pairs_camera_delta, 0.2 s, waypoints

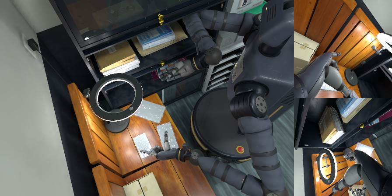R 79 -101 882, -84 54 -7, -21 -21 96, 96, tips 15 -12 123, 21 106 124, 4 106 125, -13 107 122, -28 104 102. L 34 223 991, -54 -53 65, 79 -59 17, 96, tips 17 31 114, 23 -124 115, 6 -44 75, -10 -40 68, -22 -39 61. Camera 1552, -9 -48 -87

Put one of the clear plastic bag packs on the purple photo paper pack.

R: position x=+0 y=+0 z=+0 rotation rx=+0.0 ry=+0.1 rz=-0.1 thumb thumb_x=+0 thumb_y=+0 thumb_z=+0 index index_x=+0 index_y=+0 index_z=+0 ring ring_x=+0 ring_y=+0 ring_z=+0 | L: position x=-2 y=-33 z=+37 rotation rx=-5.4 ry=+3.0 rz=-6.8 thumb thumb_x=+0 thumb_y=+0 thumb_z=+0 index index_x=+0 index_y=-1 index_z=-1 middle middle_x=+0 middle_y=+1 middle_z=+0 ring ring_x=+0 ring_y=+0 ring_z=+0 little little_x=+1 little_y=+0 little_z=+0
